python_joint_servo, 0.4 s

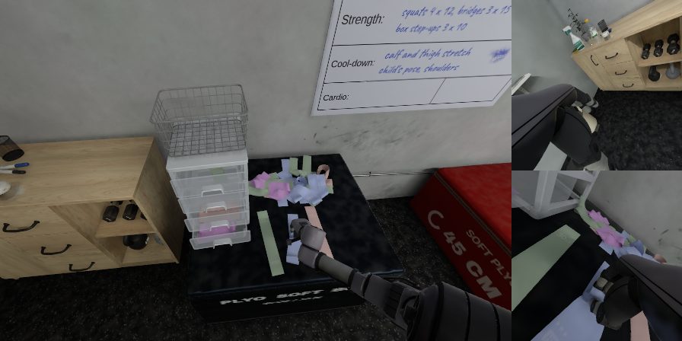R joints -14 28 78 -6 -41 63, 353 -545 15, 1 0 -100, 69 -72 0, 0, tips 16 44 119, 21 58 123, 5 54 123, -12 56 122, -30 58 110. L joints 31 27 97 27 -90 3, 592 425 359, 0 0 -100, -100 0 0, 96, tips 15 12 123, 26 -105 124, 5 -106 125, -16 -106 122, -40 -102 103. Torso joints 411. Base. Head -53 46. Camera 209 -64 926, 42 -55 -72, -79 -61 0
right.servo_j([-0.250, 0.486, 1.357, -0.112, -0.710, 1.104])
right.gripper.move(0.000)
right.move_thumb(0.016, 0.044, 0.119)
right.move_index(0.021, 0.058, 0.123)
right.move_middle(0.005, 0.054, 0.123)
right.move_ring(-0.012, 0.056, 0.122)
right.move_little(-0.030, 0.058, 0.110)
left.servo_j([0.537, 0.480, 1.699, 0.477, -1.574, 0.060])
left.gripper.move(0.096)
left.move_thumb(0.015, 0.012, 0.123)
left.move_index(0.026, -0.105, 0.124)
left.move_middle(0.005, -0.106, 0.125)
left.move_ring(-0.016, -0.106, 0.122)
left.move_little(-0.040, -0.102, 0.103)
torso.move(0.411)
base.move(0.000, 0.000, 0.000)
head.move(-0.918, 0.800)

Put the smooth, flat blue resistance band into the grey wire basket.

right.servo_j([-0.333, 0.584, 1.569, -0.033, -0.852, 1.135])
right.move_thumb(0.020, 0.069, 0.106)
right.move_index(0.019, 0.038, 0.116)
right.move_middle(0.005, 0.041, 0.119)
right.move_ring(-0.011, 0.050, 0.122)
right.move_little(-0.029, 0.051, 0.109)
left.servo_j([0.537, 0.479, 1.698, 0.476, -1.574, 0.060])
